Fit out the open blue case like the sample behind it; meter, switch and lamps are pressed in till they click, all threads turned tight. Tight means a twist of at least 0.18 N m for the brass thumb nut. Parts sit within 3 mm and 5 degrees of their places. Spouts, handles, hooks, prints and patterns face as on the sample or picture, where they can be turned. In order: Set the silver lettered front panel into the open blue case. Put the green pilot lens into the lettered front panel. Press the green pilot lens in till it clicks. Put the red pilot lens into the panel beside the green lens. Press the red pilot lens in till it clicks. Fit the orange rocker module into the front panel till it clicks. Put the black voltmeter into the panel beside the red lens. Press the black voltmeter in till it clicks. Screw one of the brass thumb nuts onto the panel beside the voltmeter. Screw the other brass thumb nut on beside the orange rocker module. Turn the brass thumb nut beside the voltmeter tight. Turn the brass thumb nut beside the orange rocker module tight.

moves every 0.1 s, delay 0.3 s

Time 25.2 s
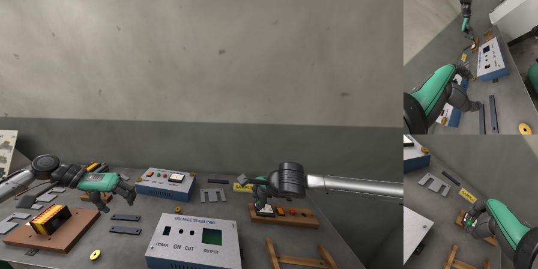C521 R544599336501600500512500599011t515535624i523561625m506563625r490543556l478542551e610530268 L432595332523597505405524479066t515494625i524413625m506413625r490460566l479461559e378563248

R443500491e457495530
R443500491e454497527 Le499498500
R443499490
R443498490500500501500
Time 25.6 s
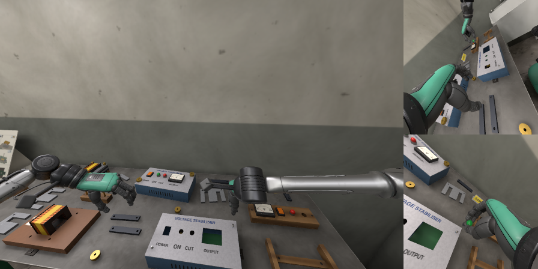C521 R521600332501600500512500599011t515535624i524560625m506563625r490543556l478542551e595529281 L432595332523597505405524479066t515494625i524413625m506413625r490460566l479461559e377564248

R446501490
R451502491
R463504494
R478508496
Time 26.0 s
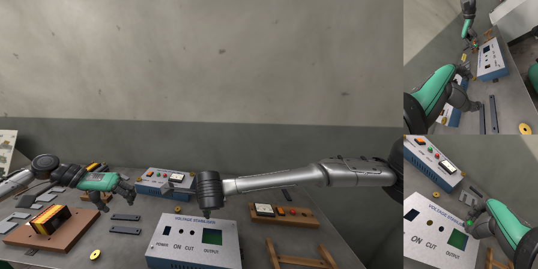C521 R498599328500600500512500599011t515535624i524560625m506563625r490543556l478542551e575529290 L432595332523597505405524479066t515494625i524413625m506413625r490460566l479461559e377563248

R491509498
hold
hold
hold
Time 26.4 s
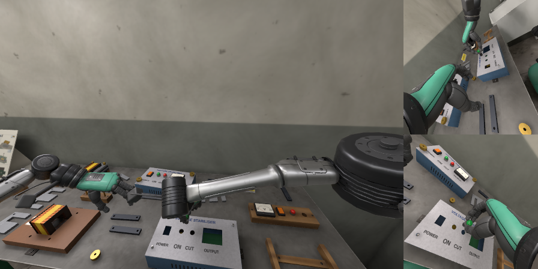C521 R485602326500600500512500599011t515535624i524560625m506563625r490543556l478542551e565531292 L432595332523597505405524479066t515494625i524413625m506413625r490460566l479461559e378563248

hold
hold
R497505499498500500500
R493511497497500500500
R492514497496500500500
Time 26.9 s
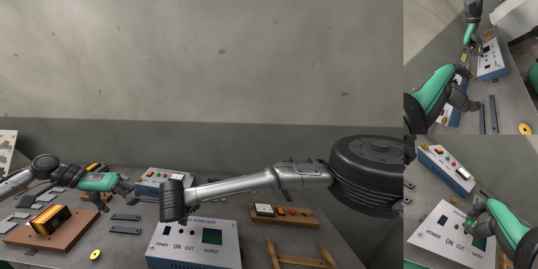C521 R485602326500600500512500599011t515535624i524560625m506563625r490543556l478542551e565531292 L432595332524597505405524478066t515494625i524413625m506413625r490460566l479461559e377563248

R494513497
R497511499
R499509499
R500506500
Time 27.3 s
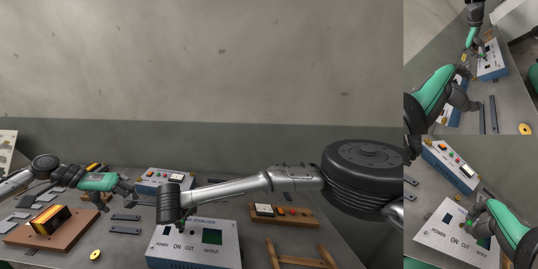C521 R482608325500600496512504599011t515535624i524560625m506563625r490543556l478542551e562534293 L432595332524597505405524478066t515494625i524413625m506413625r490460566l479461559e377563248

hold
R502505500499500499500
hold
hold
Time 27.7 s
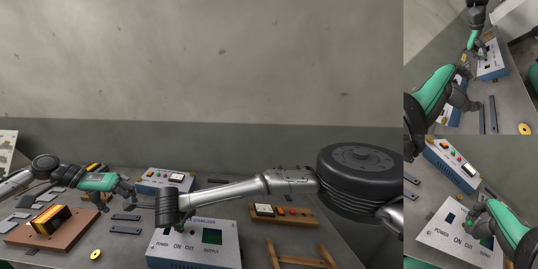C521 R481609325500600496512504599012t515534624i523560625m506562624r490543556l478542551e561535293 L432595332523597505405524479066t515494625i524413625m506413625r490460566l479461559e377563248

R502502500
R501500500
R500499499
R499499499
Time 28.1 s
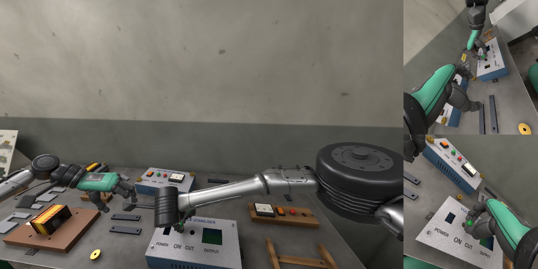C521 R482608325500600496512504599012t515534624i524560625m506563624r490543556l478542551e561535293 L432595332524597505405524479066t515494625i524413625m506413625r490460566l479461559e377563248

hold
R500499499
Rt500515495
hold
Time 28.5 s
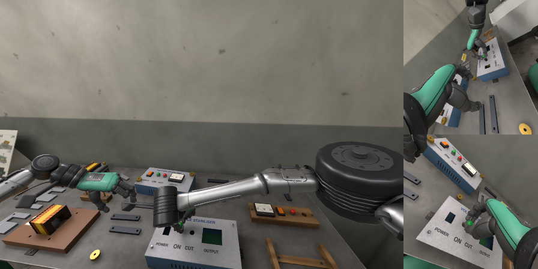C521 R481608324500600495512505599011t515535624i523560625m506563625r490543556l478542551e561535293 L432595332523597505405524479066t515494625i524413625m506413625r490460566l479461559e377563248

hold
hold
hold
R499501499
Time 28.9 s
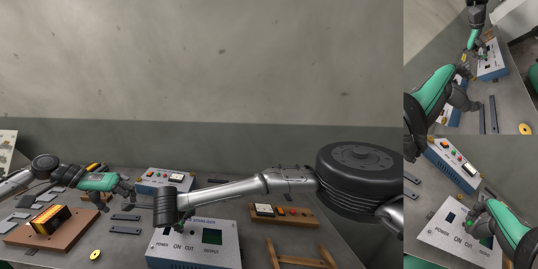C521 R481608324500600495512505599011t514535624i523560625m506563625r490543556l478542551e561535293 L432595332523597505405524479066t515494625i524413625m506413625r490460566l479461559e377563248

R499503499
R500503500
hold
hold
hold
